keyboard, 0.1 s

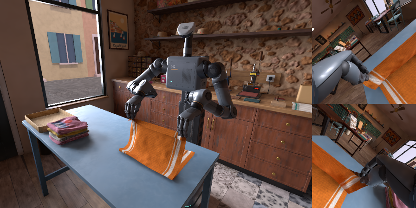R -131 364 895, -13 97 -20, -53 -24 -82, 0, tips 14 42 124, 24 56 125, 6 55 126, -13 49 121. L 131 365 702, -17 97 -17, 68 24 70, 0, tips 15 -36 124, 24 -50 125, 6 -50 126, -13 -48 121. Base. Camera 562, 1 30 95, 100 -2 0

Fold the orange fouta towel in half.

R> d7 f10 w10 k1 L> d7 f10 w10 k1 j1
